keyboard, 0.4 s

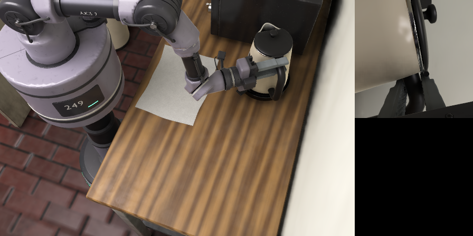R 257 906 646, 97 0 24, 0 -100 2, 25. Camera 1100, -6 88 46, 100 7 0

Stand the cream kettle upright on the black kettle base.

> z21
